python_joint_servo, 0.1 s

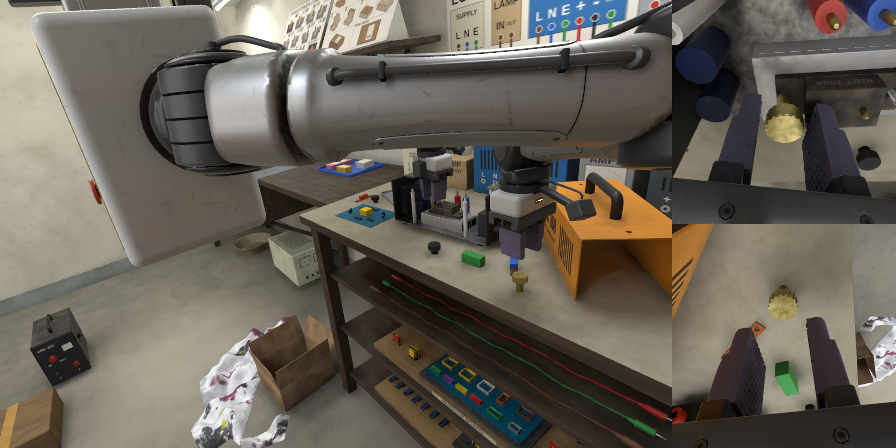R joints 84 59 -102 114 80 -75 -29, 456 -296 90, 0 0 -100, -100 8 0, 32. L joints 78 13 -90 73 79 -84 -130, 588 19 87, 0 0 -100, -19 -98 0, 32. Torso joints 323. Base. Camera -65 -604 395, 46 81 -37, 83 -54 -16
right.servo_j([1.465, 1.033, -1.787, 1.987, 1.393, -1.311, -0.509])
right.gripper.move(0.032)
left.servo_j([1.359, 0.219, -1.578, 1.269, 1.387, -1.461, -2.272])
left.gripper.move(0.032)
torso.move(0.323)
base.move(0.000, 0.000, 0.000)

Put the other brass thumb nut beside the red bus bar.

right.servo_j([1.466, 1.034, -1.786, 1.988, 1.395, -1.313, -0.509])
left.servo_j([1.373, 0.220, -1.597, 1.272, 1.404, -1.450, -2.573])
left.gripper.move(0.000)
torso.move(0.322)
